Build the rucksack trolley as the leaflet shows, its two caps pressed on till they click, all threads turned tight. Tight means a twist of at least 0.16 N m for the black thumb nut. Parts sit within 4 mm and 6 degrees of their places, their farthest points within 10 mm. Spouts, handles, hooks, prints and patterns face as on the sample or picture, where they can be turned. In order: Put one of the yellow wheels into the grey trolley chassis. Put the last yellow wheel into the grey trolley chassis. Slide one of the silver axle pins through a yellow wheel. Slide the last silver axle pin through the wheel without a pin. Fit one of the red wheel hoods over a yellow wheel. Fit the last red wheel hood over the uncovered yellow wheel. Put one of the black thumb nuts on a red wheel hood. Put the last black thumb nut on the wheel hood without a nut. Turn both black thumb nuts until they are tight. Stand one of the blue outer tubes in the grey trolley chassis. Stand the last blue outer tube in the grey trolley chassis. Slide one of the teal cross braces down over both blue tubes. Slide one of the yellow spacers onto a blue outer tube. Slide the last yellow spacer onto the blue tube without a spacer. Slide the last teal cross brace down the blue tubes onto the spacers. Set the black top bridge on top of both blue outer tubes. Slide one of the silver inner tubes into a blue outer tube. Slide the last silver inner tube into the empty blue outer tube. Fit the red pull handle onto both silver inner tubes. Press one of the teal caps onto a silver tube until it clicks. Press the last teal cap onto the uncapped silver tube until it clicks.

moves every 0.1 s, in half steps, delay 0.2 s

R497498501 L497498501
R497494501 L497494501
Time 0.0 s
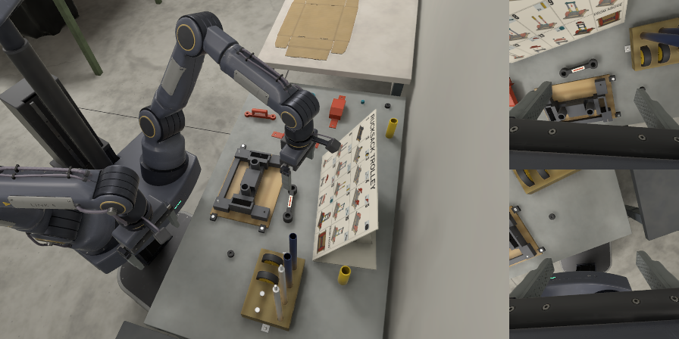C554 R427685334500600500444500417110e350611332 L512698389500600500444500417110e455620440

R497482501e502482501 L499480502e501484498
R497464501e503464499 L499464502e501466498
R499448502e501452498 L499448502e500452500
R497444501e500454500 L497444501e500454500
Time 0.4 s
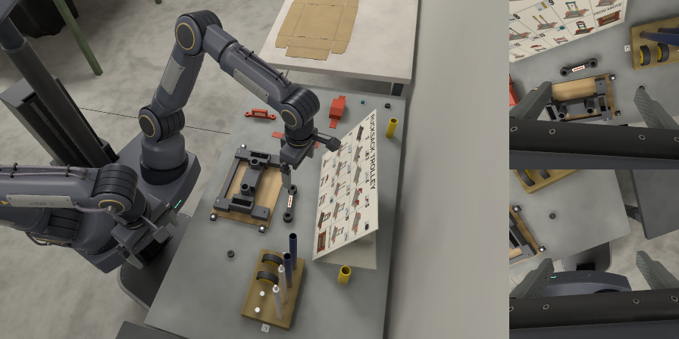C554 R427681334500600500444500417110e350608332 L512694389500600500444500417110e455617440

R498446499e500454500 L498444499e500454500
R498452499e502454501 L498452499e501456498
R499456502e503456499 L497456501e501458498
R499460502e503458499 L497460501e501458498
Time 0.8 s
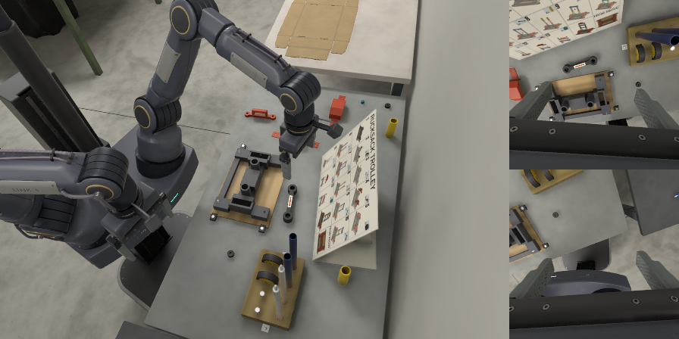C554 R427671334500600500444500417110e350598332 L512683389500600500444500417110e455607440

R497468501e503458499 L497468501e503460499
Re503472499 L497484501e504474497
hold
hold
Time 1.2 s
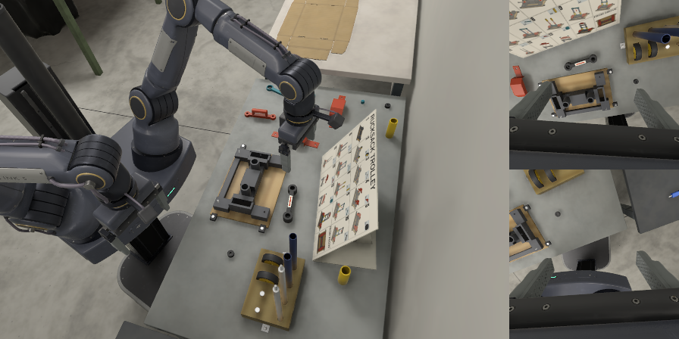C554 R427665334500600500444500417110e350590332 L512677389500600500444500417110e455599440

hold
hold
hold
B498506500
B493515501
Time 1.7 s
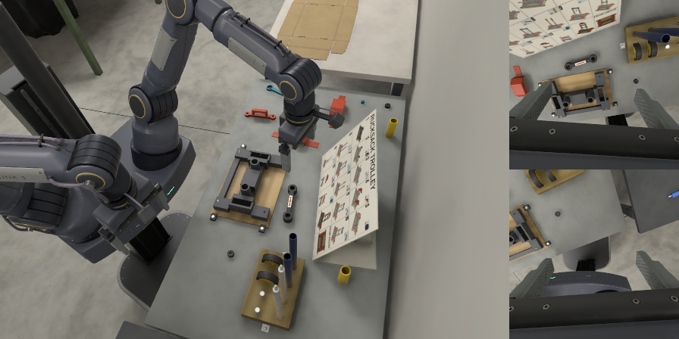C554 R427665334500600500444500417110e350590332 L512677389500600500444500417110e455599440

B488527502
B483538502
B480547502
B476555503
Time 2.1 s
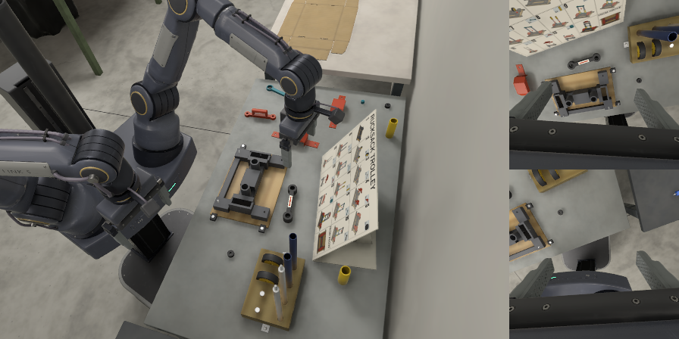C554 R428665342500600500444500417110e352590342 L513677397500600500444500417110e457599451

B474560504
B473563504
B472563504
B473561504
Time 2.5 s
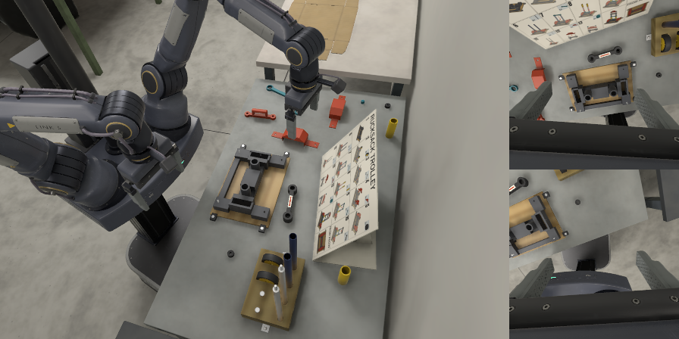C554 R434665367500600500445500416110e358590367 L518677423500600500445500417110e461599477

B474559503
B478552503
B481544503
B485535502
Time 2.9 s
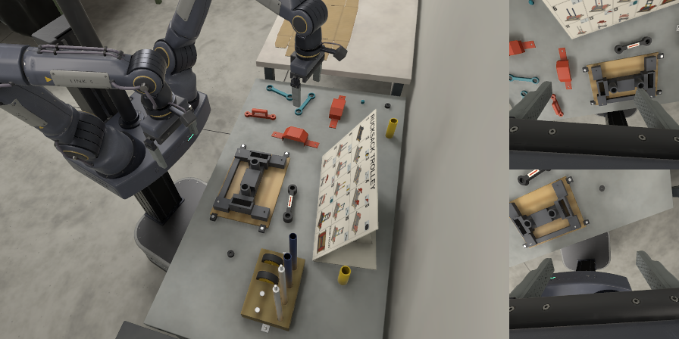C554 R439665395500600500446500416110e363590393 L523677452500600500446500416110e465599503

B489525501
B494513501
hold
hold
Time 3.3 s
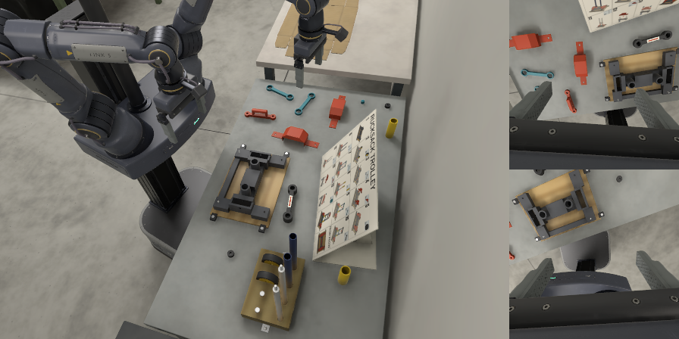C554 R442665409500600500446500416110e365590405 L525677467500600500446500416110e467599516

hold
hold
R499502502500500500460 L498498504
R505518485500500500460
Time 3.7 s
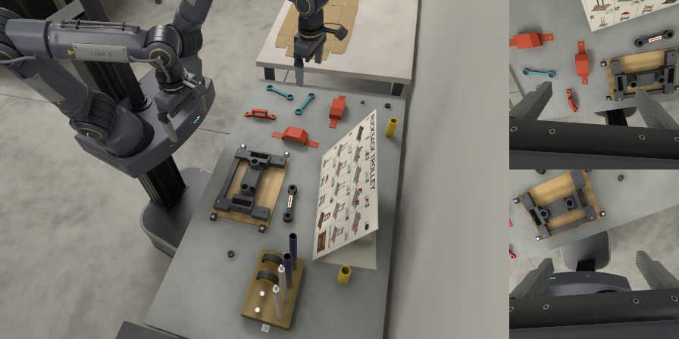C554 R442665409500600500446500416110e365590405 L525677466500600500446500416110e467599516

R517538466499498497460
R528558449499496497500
R533570440498494495460
R536578433498494495460
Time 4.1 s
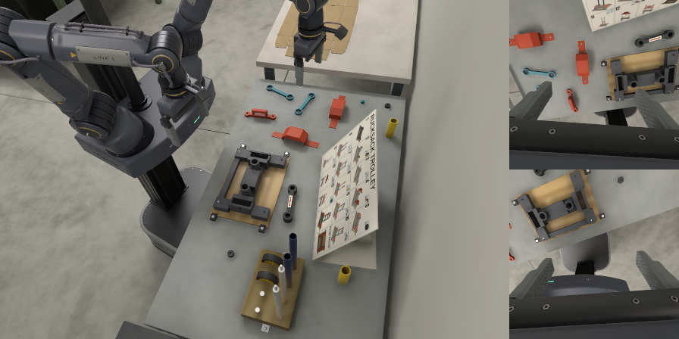C554 R444670405501600500447500415099e370591403 L525677467500600500446500416110e467599516

R539578432496494494460
R541580433497492492472
R539580432497492492500
R537580436497492492500
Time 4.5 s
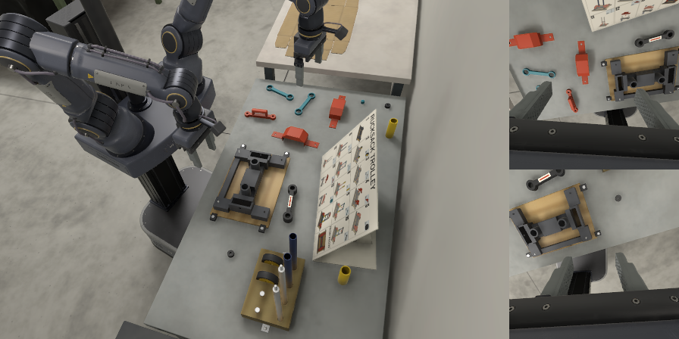C554 R451684393503600499450501413048e378593399 L525677467500600500446500416110e467599516

R539580437495492493500
R540582435495490493500
R539582437497490492500
R536580438497492492500
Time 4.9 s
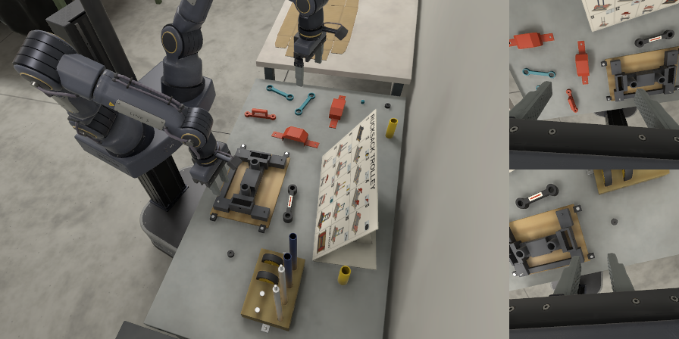C554 R460701379508600498456501410035e390599392 L525677467500600500446500416110e467599516

R536580438495492493500
R539580437495492493500
R537584436496492494500
R535582435496492494500
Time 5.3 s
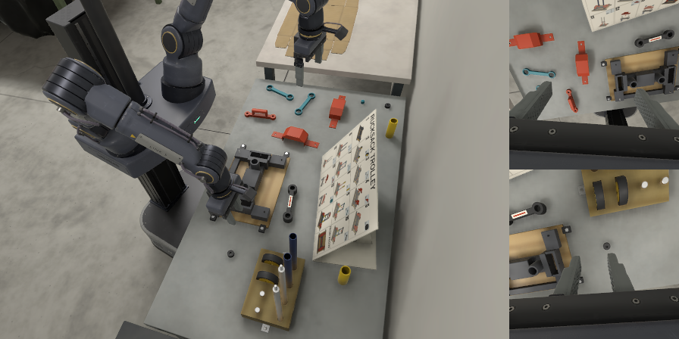C554 R468718366513599496461501408035e402610384 L525677467500600500446500416110e467599516

R535580437496492494500
R535580437496494494500
R534580439496494494500
R528572449
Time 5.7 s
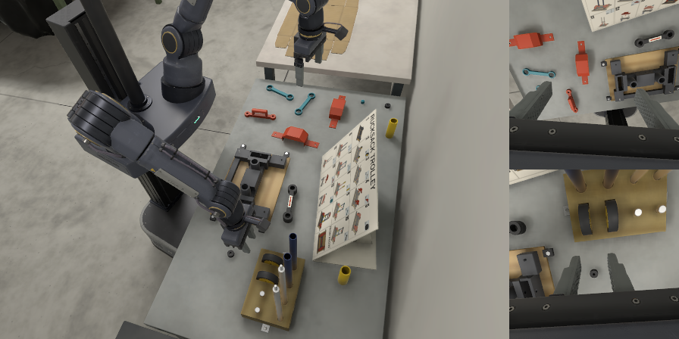C554 R476738351517598495468501405035e412629373 L525677467500600500446500416110e467599516

R521556463497498496500
R511530483
R503510495
hold
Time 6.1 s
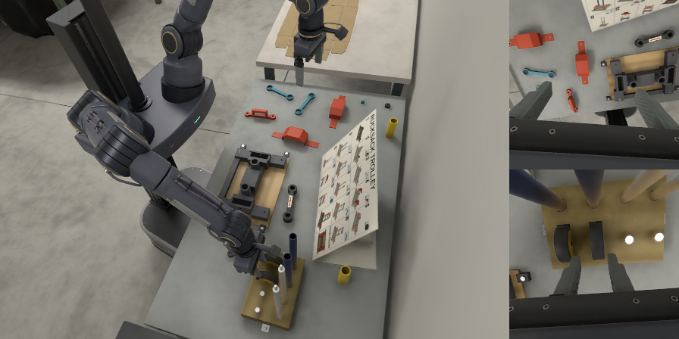C554 R482752342519598494470500405035e416643368 L525677466500600500446500416110e467599516

hold
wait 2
R499496502
hold
hold
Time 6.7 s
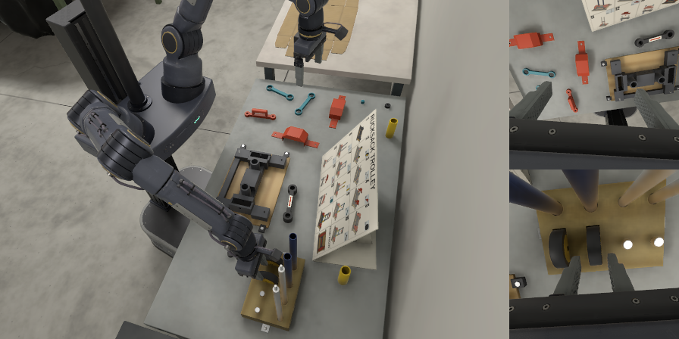C554 R482752341520598494470500405035e416642368 L525677467500600500446500416110e467599516

R497498501
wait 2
R503518499
R508538497
R508548497
